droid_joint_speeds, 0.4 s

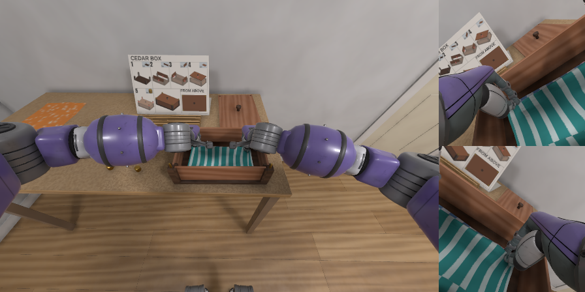R joints 84 40 -80 109 22 -73 75, 551 -104 77, 14 0 -99, 99 -1 14, 0, tips 16 36 123, 21 47 125, 4 44 124, -13 47 122. L joints 98 39 -98 108 26 -69 86, 553 94 76, 14 1 -99, -99 0 -14, 0, tips 16 -52 119, 24 -54 125, 3 -52 125, -13 -48 122. Torso joints 441. Base. Head 0 49. Camera 160 0 522, 66 0 -75, 0 -100 0

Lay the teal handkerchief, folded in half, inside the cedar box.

[-0.06, -0.07, -0.02, -0.20, -0.14, 0.16, 0.01, 1.00, 0.000, 0.000, 0.000, 0.000, 0.000, 0.000, 0.000, 0.000, 0.000, 0.000, 0.000, 0.000, -0.04, -0.07, -0.07, -0.20, -0.12, 0.16, 0.06, 1.00, 0.000, 0.000, 0.000, 0.000, 0.000, 0.000, 0.000, 0.000, 0.000, 0.000, 0.000, 0.000, -0.001, 0.000, 0.000, 0.000, 0.00, 0.00]
